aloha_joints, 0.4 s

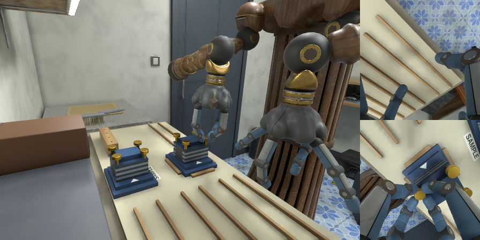R joints 6 67 -78 99 64 -108 166, 579 143 126, 7 -6 -100, 19 -98 8, 20, tips 0 -20 178, 20 -2 179, 3 20 178, -19 1 178. L joints 77 95 -105 123 86 -74 50, 531 409 115, 0 0 -100, -100 -6 0, 88, tips 0 54 179, 146 0 158, 0 -54 179, -146 0 157. Torso joints 366. Camera 951 688 391, -42 -85 -31, -90 44 2
[1.339, 1.659, -1.833, 2.151, 1.498, -1.298, 0.868, 0.45, 0.000, 0.054, 0.179, 0.146, 0.000, 0.158, 0.000, -0.054, 0.179, -0.146, 0.000, 0.157, 0.103, 1.177, -1.359, 1.725, 1.117, -1.880, 2.890, 0.10, 0.000, -0.020, 0.178, 0.020, -0.002, 0.179, 0.003, 0.020, 0.178, -0.019, 0.001, 0.178, 0.366]

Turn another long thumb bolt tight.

[1.339, 1.659, -1.833, 2.152, 1.497, -1.298, 0.869, 0.45, 0.000, 0.055, 0.179, 0.146, 0.000, 0.157, 0.000, -0.054, 0.179, -0.146, 0.000, 0.158, 0.105, 1.182, -1.360, 1.729, 1.122, -1.880, 2.857, 0.11, 0.000, -0.021, 0.178, 0.021, -0.002, 0.179, 0.002, 0.021, 0.178, -0.020, 0.002, 0.178, 0.366]
